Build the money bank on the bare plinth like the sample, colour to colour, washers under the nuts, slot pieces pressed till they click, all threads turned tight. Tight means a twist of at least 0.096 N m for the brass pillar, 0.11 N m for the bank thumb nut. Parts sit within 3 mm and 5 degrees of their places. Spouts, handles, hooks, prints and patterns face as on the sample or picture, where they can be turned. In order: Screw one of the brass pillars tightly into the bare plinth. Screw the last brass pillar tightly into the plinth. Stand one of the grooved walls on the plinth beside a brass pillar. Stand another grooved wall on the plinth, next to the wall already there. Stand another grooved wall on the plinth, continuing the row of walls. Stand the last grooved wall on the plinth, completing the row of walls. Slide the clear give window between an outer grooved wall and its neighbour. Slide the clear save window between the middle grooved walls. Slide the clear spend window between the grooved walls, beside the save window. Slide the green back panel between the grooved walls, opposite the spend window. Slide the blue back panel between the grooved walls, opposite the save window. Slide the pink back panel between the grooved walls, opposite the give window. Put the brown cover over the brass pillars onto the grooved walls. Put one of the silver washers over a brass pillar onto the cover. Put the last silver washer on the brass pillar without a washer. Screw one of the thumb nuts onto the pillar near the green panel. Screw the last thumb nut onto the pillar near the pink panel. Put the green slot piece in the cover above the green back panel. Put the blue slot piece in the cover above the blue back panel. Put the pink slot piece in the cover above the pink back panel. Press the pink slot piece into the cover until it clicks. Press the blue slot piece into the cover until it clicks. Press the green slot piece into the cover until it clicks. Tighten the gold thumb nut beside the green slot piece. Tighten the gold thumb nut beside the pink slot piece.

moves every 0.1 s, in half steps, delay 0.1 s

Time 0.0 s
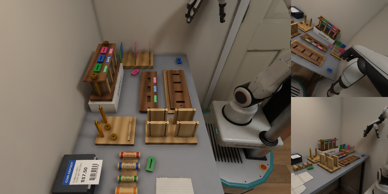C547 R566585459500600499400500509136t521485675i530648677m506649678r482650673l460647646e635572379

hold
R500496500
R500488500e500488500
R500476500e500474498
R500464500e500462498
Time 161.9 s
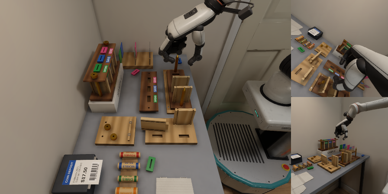C547 R523590374501600500400501501026t523530660i525594656m509562606r486557594l470556585e658526397

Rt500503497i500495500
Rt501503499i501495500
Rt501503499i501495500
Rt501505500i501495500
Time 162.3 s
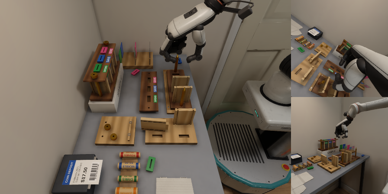C547 R523590374500600500400500501019t524534655i525588657m509562606r486557594l470556585e658526397

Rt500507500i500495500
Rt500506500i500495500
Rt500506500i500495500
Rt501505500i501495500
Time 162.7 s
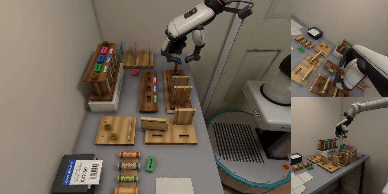C547 R523590374501600500400501501008t524542655i526581657m509562606r486557594l470556585e658526397

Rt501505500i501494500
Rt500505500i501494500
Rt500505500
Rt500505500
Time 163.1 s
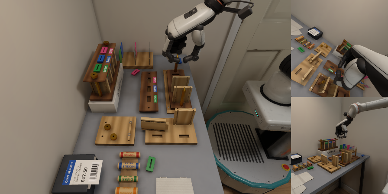C547 R523590374501600500400501501000t525548655i527575657m509562606r486557594l470556585e658526397

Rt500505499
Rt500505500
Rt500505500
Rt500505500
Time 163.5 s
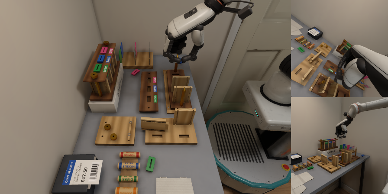C547 R523590374501600500400501501000t525554655i527574657m509562606r486557594l470556585e658526397

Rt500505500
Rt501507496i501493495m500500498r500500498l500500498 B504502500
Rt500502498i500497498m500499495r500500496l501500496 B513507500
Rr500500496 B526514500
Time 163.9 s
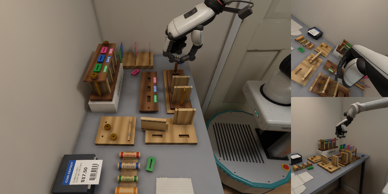C547 R521590373500600500400500501000t525557654i527574656m509562603r486557592l470556583e656526396

R496502500m500500495r500500496l500500496 B538520500
Rt500501499m500500496r500501496l500500497 B547524500
Rm500501496l500501497 B551526500
Rr500502498 B551526500
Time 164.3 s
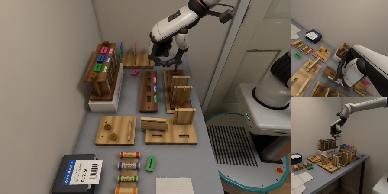C547 R500590365500600500400500501000t524556654i527574657m509562598r486558587l470556579e636526388

B547524500
Ri500499499 B542521500
R504498502 B532517500
B520510500
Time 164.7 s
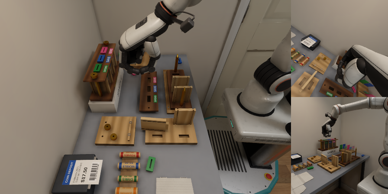C547 R482591358501600500400501501000t524556654i527574656m509563597r486559586l470557578e616526380

hold
hold
hold
hold
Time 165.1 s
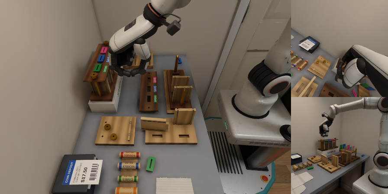C547 R479590357501600500400501501000t524556654i527574656m509563597r486559586l470557578e615526379

hold
hold
hold
Ri500499500
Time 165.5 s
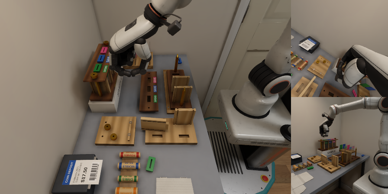C547 R479590357501600500400501501000t524556654i527574656m509563597r486559586l470557578e614526379

Rt500495507i499506507m499500505
Rt498478518i498532521m498503535r500499502l500500501
Rt498448523i501556522m496539571r500500503l500499502
Rt498444514i504557510m498574570r500500503
Rt500460503i508538499m501577539r500500503l500500504
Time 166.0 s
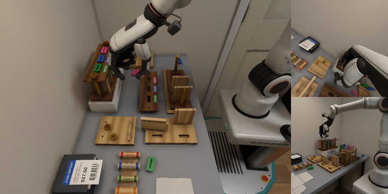C547 R479590357501600500400501501063t522517678i526621681m506582657r486558588l469556580e614526379

Rt500479497i507517497m503546509r499500503l500500502
Rt499489497i504507498m503520499r499500503l500500502
Rt499494498m501507499r500500503l501500502
Rr500499502
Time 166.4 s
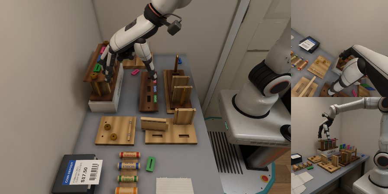C547 R479590357501600500400501501136t522486676i533646678m509648678r485558592l469556583e614526379

Rl501499502
Rr500499501
R502500500500498500500t500507501i501501499m500498500
R506500494496490500500t500513501i501496499m500492500
R511504489492478499500t500516501i501493499m500488500
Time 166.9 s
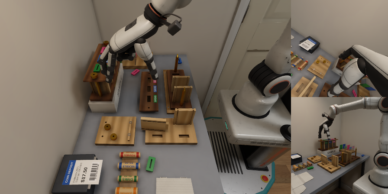C547 R479591356501600499400501498130t522492676i534641679m509646678r486557594l470555585e615526379

R515516483488464499500t500513500m500488500
R519528479484452499500t500513500i500492499m500488500
R520534477482448497500t500514500i500489500m500488500
R518538477482448495500t500515500i500488500m500488500
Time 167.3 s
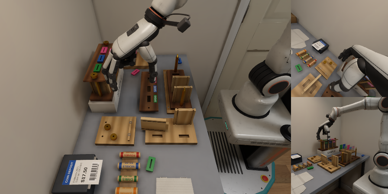C547 R483595351503600491405501470102t522508676i534631678m509631678r486557594l470555585e613526380

R516540477482448495500t500512500i500488500m500488500
R516546475481442491500t500510500i500488500m500488500
R514552475481434487500t500508500i500488500m500488500
R510558477481432485500t500508500i500488500m500488500
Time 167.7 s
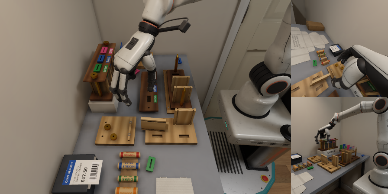C547 R487606345517597483431499428067t522525677i534613678m509613678r486557594l470555585e598529381

R507562478483432481500t500508500i500488500m500488500
R505562482485434479500t500508500i500488500m500488500
R503560486489438479500t500508500i500494500m500494500
R503550492493454484500t500505499i499497499m500497499r500500499l500500499
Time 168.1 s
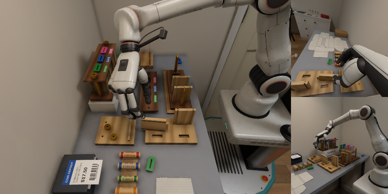C547 R489617341535592486468497405044t522533677i534599678m509599678r486557594l470555585e571541381

R502538496495472488500t500499500i500498500m500498500
R504520500498488494500t500501500i500497500m500497500
R502506500500496498500t501510498i500495499m500495499r500500498l501501499
R502498500t500500501i500499500m500499500r500500501l500500501
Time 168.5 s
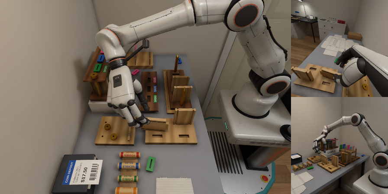C547 R490624340544589491487496401038t522536676i534596678m509596678r486557593l470555584e563547381

Rt500503500i500498500m500498500r500500501l501500500
Rt501514497i499492499m500492498r500501497l500500498
Rt500499500i500500501m500501500r500501500l501500500
Rt499494501i500503501m500503501r500500501l500500501
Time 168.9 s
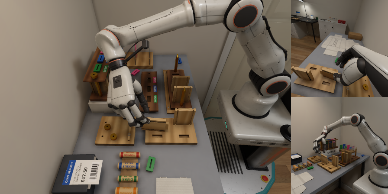C547 R490624340544589491487496401020t522548675i533590677m509590676r486557592l470556583e563547381

hold
hold
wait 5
R504498500
hold
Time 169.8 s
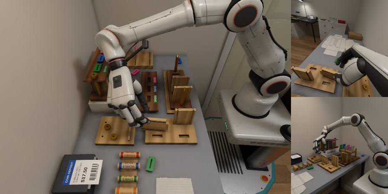C547 R490624340544589491487496401035t521538676i533595678m509595678r486557594l470555584e563547380

hold
hold
R506518506
R507536510
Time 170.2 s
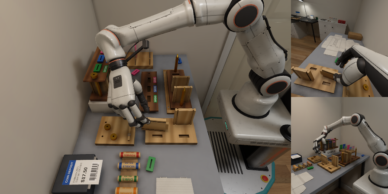C547 R490626341544589491487497401035t521538676i533595678m509595678r486557594l470555584e563547381

R505550508498502502500
R504550502
R504542500500500500500
R502526502
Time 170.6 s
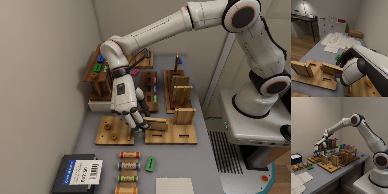C547 R491637341544589490486496401035t521538676i533595678m509595678r486557594l470555584e561549381

R502512502
hold
hold
hold
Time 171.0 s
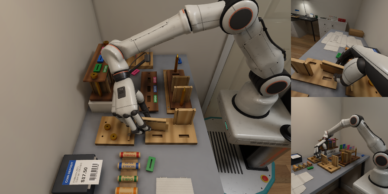C547 R491638341543590490486496401035t521538676i533595678m509595678r486557594l470555584e561549381

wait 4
Rt500505500i500494500m500495500
hold
Rt500505500i500494500m500495500
Rt500504500i500494500m500495500
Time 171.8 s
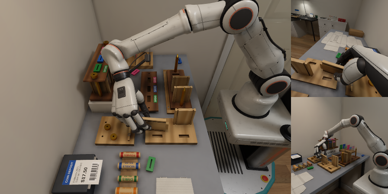C547 R491638341543590490486496401025t521543676i533589678m509590678r486557594l470555584e561549381

Rt500503500i500494500m500495500
Rt500504500i500494500m500495500
Rt500504500i500494500m500495500
Rt500504500i500494499m500495500
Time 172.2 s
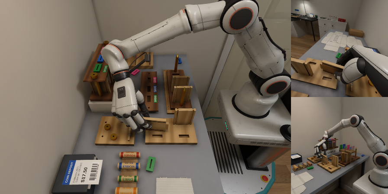C547 R491638341543590490486496401013t521548676i533581679m509583678r486557594l470555584e561549381

Rt500504500i500493499m500495500
Rt500499500i500499500m500495500
Rm500498500
Rt501514496i499494497m500495497r500500498l501500499
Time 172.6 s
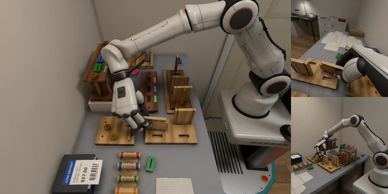C547 R491638341543590490486496401010t521547677i534578679m509579678r486557594l470555584e561549381

Rt503528491i497487495m499490495r500500496l501500496
Rt504536486i496483493m499486492r500500496
R502492500r500500496l501501496
R502482500i496482493m499485492r500500496l501501496
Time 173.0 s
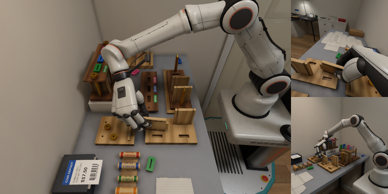C547 R491638341543590490486496401005t521551676i533578678m509578677r486557588l470556580e561549381

R502470502r500501496
R502456502r500501496l500501497
R502454502r500501496l500501497
R502462500
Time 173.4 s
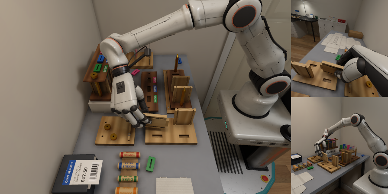C547 R491630341543590490486496401005t521551676i533578678m509578677r486558584l470557576e563547381

R502476500r499501497l500501497
R502488500
Rr499502498l500501498
hold
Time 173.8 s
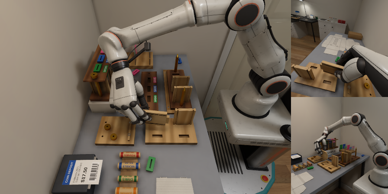C547 R491627341543590490486496401005t521551676i533578678m509578677r486559580l469559573e564546381

R502498502
Rr500501499l502498503
hold
Rl502498503
Rl502498502
Rl502498502
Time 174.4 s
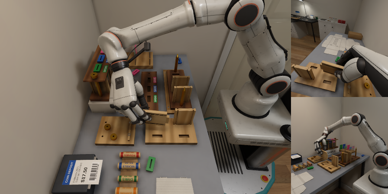C547 R491627341543590490486496401005t521551676i533578678m509578677r486560580l471555576e564547381

Rl502498502
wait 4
R504490506502512506500
R503482512503524512500
R504472526505538520500
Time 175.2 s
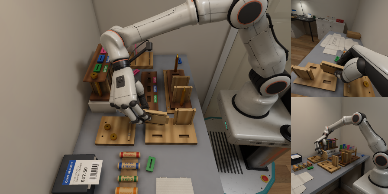C547 R491625343537592487474497403005t521551676i533578678m509578677r486560580l471554577e569542382

R504472536508550527500
R505470542512558529500
R505472546516562529500
R503474546520562525500
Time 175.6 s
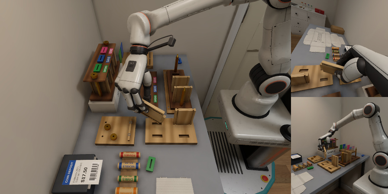C547 R490620351514598485440496420005t521551676i533578678m509578677r486560580l471554577e595530383

R503476544525560524500
R502480538523554520500
R502482534521546515500
R500484532521540511500
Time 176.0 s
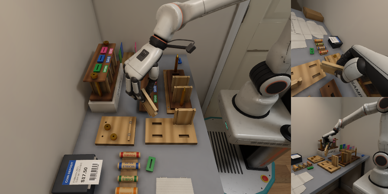C547 R489617361497600498413497450005t521551676i533578678m509578677r486560580l471554577e617526380

R502484528521536509500
R504484524520534507500
R504484524518534507500
R504486524520534505500
